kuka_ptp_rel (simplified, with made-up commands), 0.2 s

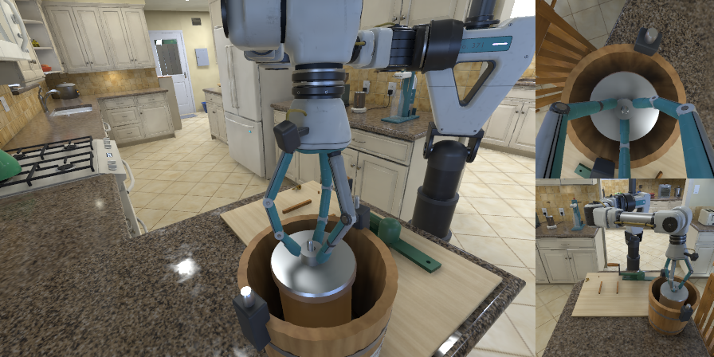R joints 96 44 -91 69 -90 87 -30, 669 -267 246, 13 2 -99, -57 -82 -9, 25, tips 0 -19 199, 16 10 199, -16 9 199. Torso joints 510. Base. Camera 950 -191 497, -81 -39 -43, -41 91 -6

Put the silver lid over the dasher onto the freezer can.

GRIP(10.1)
SET_thumb({thumb_x 0.0, thumb_y -3.9, thumb_z 1.5})
SET_index({index_x 4.8, index_y 3.2, index_z 2.7})
SET_middle({middle_x -5.4, middle_y 2.4, middle_z 1.9})
